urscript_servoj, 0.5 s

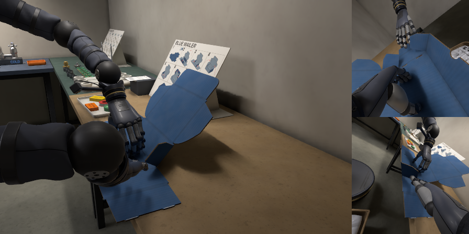R joints -22 48 22 92 94 -78 -82, 344 -445 823, 4 8 -100, 44 89 9, 29, tips 56 104 75, 26 142 99, 4 154 102, -18 145 97, -40 123 85. L joints 66 -1 -102 74 72 -36 -4, 434 -194 817, 0 -1 -100, -12 99 -1, 70, tips 14 -5 124, 21 -90 126, 4 -89 125, -12 -92 122, -27 -92 108. Torso joints 744. Base. Camera 248 -892 1170, 43 84 -34, 89 -45 1
servoj([-0.3857, 0.8425, 0.3888, 1.6082, 1.6350, -1.3647, -1.4385]) # right
rq_move(178) # right
set_thumb([0.056, 0.104, 0.075]) # right
set_index([0.026, 0.142, 0.099]) # right
set_middle([0.004, 0.154, 0.102]) # right
set_ring([-0.018, 0.145, 0.097]) # right
set_little([-0.040, 0.123, 0.085]) # right
servoj([1.1519, -0.0145, -1.7781, 1.2925, 1.2495, -0.6284, -0.0688]) # left
rq_move(70) # left
set_thumb([0.014, -0.005, 0.124]) # left
set_index([0.021, -0.090, 0.126]) # left
set_middle([0.004, -0.089, 0.125]) # left
set_ring([-0.012, -0.092, 0.122]) # left
set_little([-0.027, -0.092, 0.108]) # left
set_torso([0.744])
set_base([0.000, 0.000, 0.0000])

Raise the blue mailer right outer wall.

servoj([-0.6797, 0.5365, 0.6847, 1.6767, 1.7430, -1.2768, -1.5661]) # right
rq_move(179) # right
set_index([0.027, 0.145, 0.095]) # right
servoj([1.1409, -0.0174, -1.7844, 1.2745, 1.2538, -0.6247, -0.0807]) # left
rq_move(67) # left
set_thumb([0.015, -0.005, 0.124]) # left
set_index([0.021, -0.089, 0.125]) # left
set_middle([0.004, -0.091, 0.125]) # left
set_little([-0.028, -0.093, 0.108]) # left
set_base([0.000, 0.000, -0.0001])
